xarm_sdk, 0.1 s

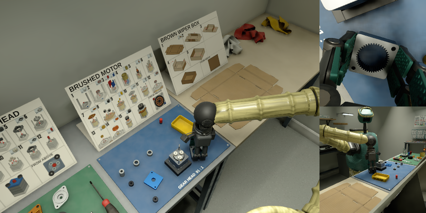R 547 -221 23, 1 1 -100, 95 -31 1, 56. Camera 113 147 890, 61 -28 -74, -40 -92 1
arm.set_servo_cartesian([546.5, -221.2, 23.2, 179.7, -0.4, 71.7])
arm.set_gripper_position(422)

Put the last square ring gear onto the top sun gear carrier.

arm.set_servo_cartesian([546.8, -222.0, 22.4, 179.7, -0.4, 71.7])
arm.set_gripper_position(379)
